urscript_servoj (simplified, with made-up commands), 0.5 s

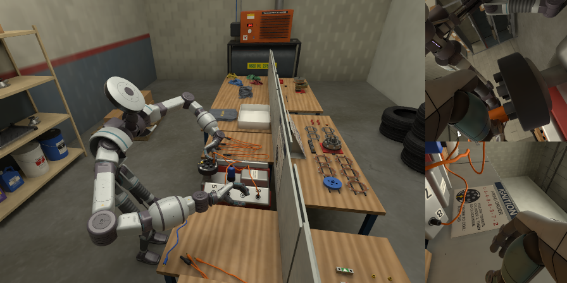R joints 87 65 -74 106 -22 -7 52, 841 -256 237, 88 5 -48, 22 84 49, 35, tips 21 30 153, 34 85 154, 9 85 154. L joints 114 67 -119 105 3 60 -20, 591 171 171, 47 -87 -18, 86 49 -12, 6, tips 21 -45 153, 32 -72 155, 8 -71 155. Torso joints 457. Base. Camera 875 -1160 1148, -18 84 -52, 98 18 -4
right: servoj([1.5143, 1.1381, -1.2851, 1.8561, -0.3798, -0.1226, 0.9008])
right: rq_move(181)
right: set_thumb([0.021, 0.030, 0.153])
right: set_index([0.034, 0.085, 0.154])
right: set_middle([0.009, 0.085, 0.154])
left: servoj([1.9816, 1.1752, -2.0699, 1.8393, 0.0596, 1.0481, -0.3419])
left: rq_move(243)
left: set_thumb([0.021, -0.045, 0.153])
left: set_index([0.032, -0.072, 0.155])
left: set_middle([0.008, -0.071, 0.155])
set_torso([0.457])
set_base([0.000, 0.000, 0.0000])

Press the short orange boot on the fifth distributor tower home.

right: servoj([1.5206, 1.1324, -1.2912, 1.8476, -0.3769, -0.1200, 0.8998])
right: set_thumb([0.022, 0.030, 0.153])
right: set_index([0.034, 0.086, 0.154])
right: set_middle([0.009, 0.086, 0.154])
left: servoj([1.9566, 1.1582, -2.0656, 1.8093, 0.0680, 1.0541, -0.3602])
left: rq_move(255)
left: set_thumb([0.028, -0.093, 0.127])
left: set_index([0.029, -0.044, 0.143])
left: set_middle([0.007, -0.045, 0.141])
set_base([0.000, 0.000, 0.0002])
